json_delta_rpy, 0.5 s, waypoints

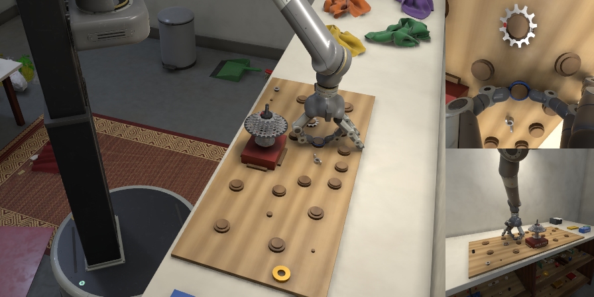R 608 -267 23, 0 0 -100, 96 -27 0, 33, tips 0 -30 158, 30 118 162, 0 26 159, -30 117 163. Base. Camera 22 -1267 924, 21 74 -64, 96 -28 -1

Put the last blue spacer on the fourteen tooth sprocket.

{"arm": {"position": {"x": -0.6, "y": -0.2, "z": 18.7}, "grip": 0.12, "thumb": {"thumb_x": 0.0, "thumb_y": 3.1, "thumb_z": -0.9}, "index": {"index_x": 0.0, "index_y": -2.6, "index_z": 1.3}, "middle": {"middle_x": 0.0, "middle_y": -5.0, "middle_z": -0.9}, "ring": {"ring_x": 0.0, "ring_y": -8.3, "ring_z": 5.9}}}
